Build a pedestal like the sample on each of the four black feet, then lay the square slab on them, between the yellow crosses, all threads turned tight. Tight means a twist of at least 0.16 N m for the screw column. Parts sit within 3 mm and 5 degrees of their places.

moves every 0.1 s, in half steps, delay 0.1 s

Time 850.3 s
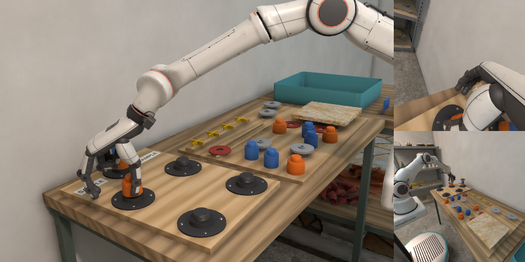C520 R442621473501600500400501500072t524519677i534613678m509613678r486557594l470555585e570518472

R468498516
R470498526t494504500
R477498536t494501500
R485498543t494498500
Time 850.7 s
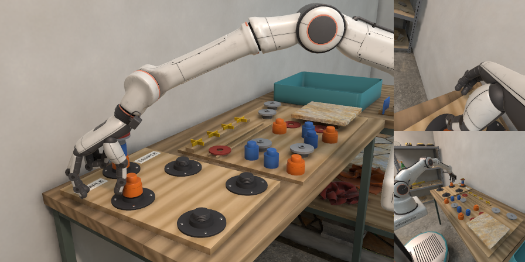C520 R435621477501600500400501500064t523527676i534613678m509613678r486557594l470555585e567527474

R500498545t494495500
R513500545t496493500
R527500536499500503500t498492500
R534500528t500492500
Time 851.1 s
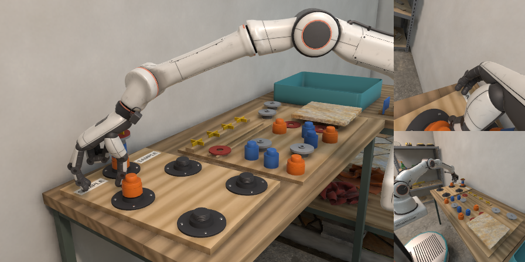C520 R436621486500600500400500499067t517525676i534613678m509613678r486557594l470555585e567526478

R539500516t502492500
R541500506t503493500
R538498497t504494501
R537498489t505495501
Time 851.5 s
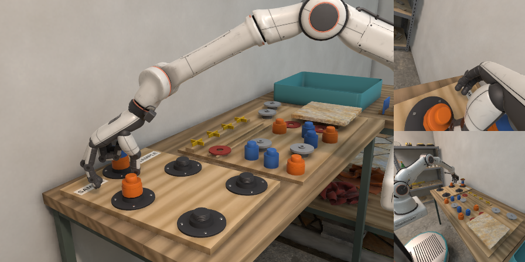C520 R443621488500600500400500499072t516519676i534613678m509613678r486557594l470555585e571519479

R531498480t506497501
R531498476t507500500
R538498472t507502500
R544498472t506504500
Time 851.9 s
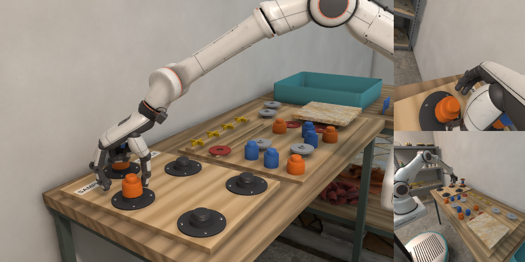C520 R451621483500600500400500499076t522515677i534613678m509613678r486557594l470555585e576510476

R531496482t502504500
Rt499503500
R503498501t497502500
hold
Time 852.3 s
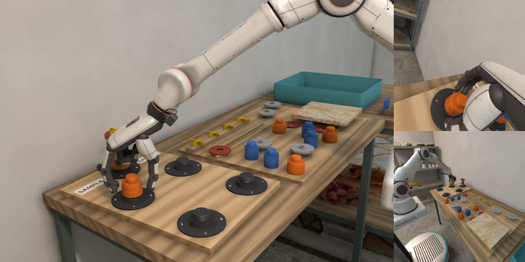C520 R454621481500600500400500499073t523519677i534613678m509613678r486557594l470555585e578507475

hold
hold
R481496489
R462496477
R465498470
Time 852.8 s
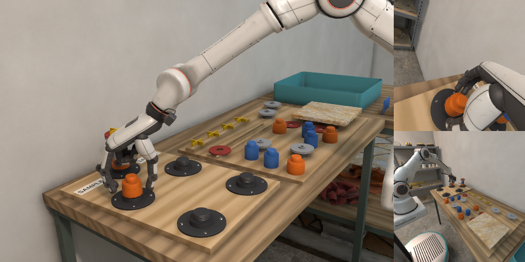C520 R451621479500600499400500499073t521519677i534613678m509613678r486557594l470555585e575510474

R477498476t500504500
R476496483501500502500t500508500
R474496488t499510500
R470496493t498512500
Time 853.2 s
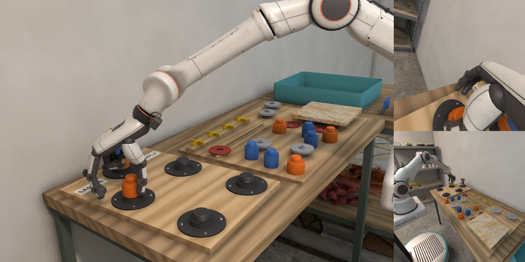C520 R446622474501600500400501500079t524513677i534613678m509613678r486557594l470555585e572515472

R467496501t496512499
R467496510t495509499
R469496518t494506499
R473498527t494502499
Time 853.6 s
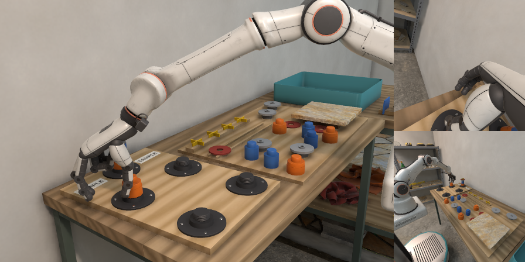C520 R438621474501600500400501500067t524525676i534613678m509613678r486557594l470555585e568524472

R481498534t494499500
R491498540t495497500
R501498542t495494500
R511500541t496493500
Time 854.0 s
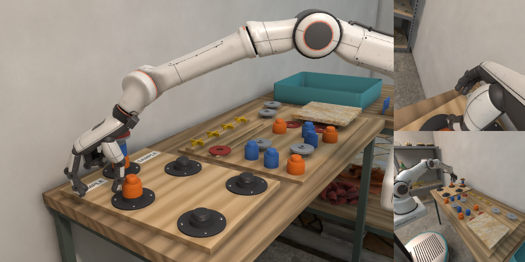C520 R434621481501600500400501500064t520528676i534613678m509613678r486557594l470555585e566529476

R522500536t498492501
R531500527t500491501
R533500522t502491501
R520498519t503493500
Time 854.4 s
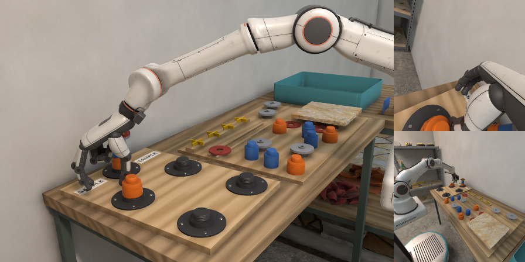C520 R438622488500600500400500499070t516522676i534613678m509613678r486557594l470555585e569523479

R508498521500498500500t504494500
R505498515500486500500t504497500
R515498508500474500500t502502500
R521496498500468500500t501504500
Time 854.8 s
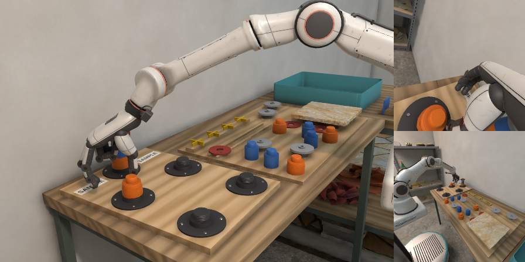C520 R440622491500600500400500492076t521516677i534613678m509613678r486557594l470555585e569523481

R525496492500468500500
R526496489500468500500
R527496487498466501500
R528498484498466501500
